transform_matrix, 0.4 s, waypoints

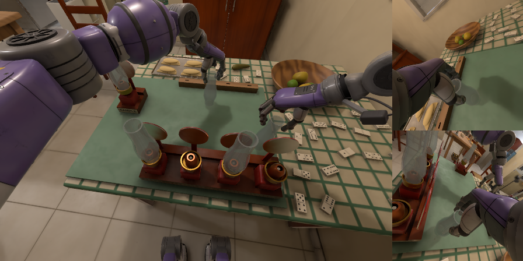R 429 -229 146, 0 0 -100, 51 86 0, 41, tips 15 17 125, 24 73 126, 6 73 126, -10 41 66. L 650 -62 143, 0 0 -100, -49 87 0, 37, tips 15 -19 125, 23 -71 126, 7 -71 125, -10 -40 66. Base. Head 0 56. Camera 175 0 480, 57 0 -82, 0 -100 0
right matrix: -0.859 0.511 0.004 0.429 0.511 0.859 -0.003 -0.229 -0.004 -0.001 -1.000 0.146; gripper: 0.041; thumb: 0.015 0.017 0.125; index: 0.024 0.073 0.126; middle: 0.006 0.073 0.126; ring: -0.010 0.041 0.066
left matrix: -0.870 -0.493 0.002 0.650 -0.493 0.870 0.001 -0.062 -0.003 0.000 -1.000 0.143; gripper: 0.037; thumb: 0.015 -0.019 0.125; index: 0.023 -0.071 0.126; middle: 0.007 -0.071 0.125; ring: -0.010 -0.040 0.066
base: 0.000 0.000 0.000
head: -0.001 0.970

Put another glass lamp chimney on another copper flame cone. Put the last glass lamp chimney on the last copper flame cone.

right matrix: -0.859 0.512 0.005 0.429 0.512 0.859 -0.003 -0.229 -0.006 0.000 -1.000 0.144; gripper: 0.018; thumb: 0.015 0.022 0.124; index: 0.024 0.063 0.126; middle: 0.006 0.065 0.126; ring: -0.010 0.041 0.065
left matrix: -0.870 -0.493 0.002 0.650 -0.493 0.870 0.001 -0.062 -0.003 0.000 -1.000 0.144; gripper: 0.018; thumb: 0.016 -0.027 0.123; index: 0.024 -0.066 0.125; middle: 0.006 -0.065 0.124; ring: -0.010 -0.040 0.064
head: -0.002 0.968
